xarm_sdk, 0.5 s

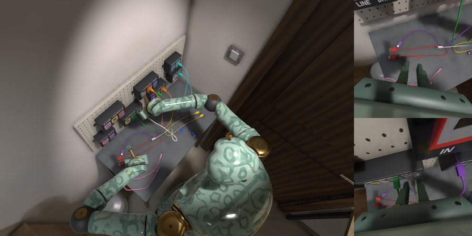R 611 -13 1016, 49 11 -86, 21 -98 0, 20. L 427 163 957, 45 -18 -87, -37 -93 1, 20. Base. Camera 103 288 2103, 29 -36 -89, -63 -77 11
right.set_servo_cartesian([610.8, -13.2, 1016.3, -179.8, -30.1, 12.3])
right.set_gripper_position(155)
left.set_servo_cartesian([426.6, 162.5, 957.2, 179.7, -29.2, -21.4])
left.set_gripper_position(154)
base.move(0.0, 0.0, 0.0)

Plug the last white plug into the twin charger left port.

right.set_servo_cartesian([524.9, -47.9, 1053.7, -179.7, -29.9, 28.0])
left.set_servo_cartesian([426.2, 72.7, 921.9, 179.5, -29.8, -61.4])
base.move(-0.3, -0.1, 0.0)
